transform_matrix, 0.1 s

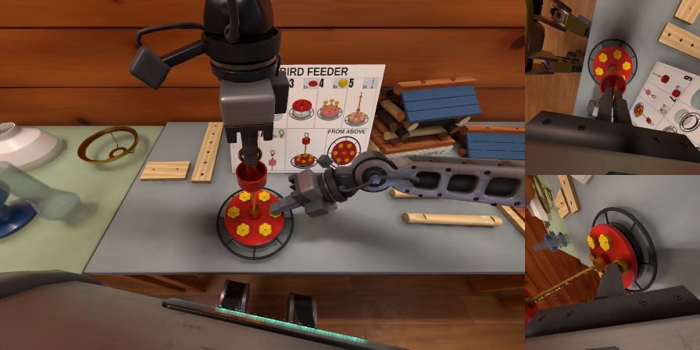R 311 13 73, -13 75 -65, 13 -64 -76, 0. L 300 63 251, 0 0 -100, 96 27 0, 5. Base. Head 10 52. Camera 114 12 445, 61 10 -78, 17 -99 0
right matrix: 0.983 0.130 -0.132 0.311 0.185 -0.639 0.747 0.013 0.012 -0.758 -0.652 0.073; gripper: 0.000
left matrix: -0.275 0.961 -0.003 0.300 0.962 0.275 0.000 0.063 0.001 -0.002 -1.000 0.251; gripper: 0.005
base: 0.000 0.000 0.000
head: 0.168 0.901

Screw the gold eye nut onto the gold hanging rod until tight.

right matrix: 0.982 0.128 -0.136 0.311 0.187 -0.654 0.733 0.011 0.005 -0.746 -0.666 0.065
left matrix: 0.200 0.980 -0.002 0.301 0.980 -0.200 0.001 0.063 0.001 -0.002 -1.000 0.250; gripper: 0.000
head: 0.167 0.899
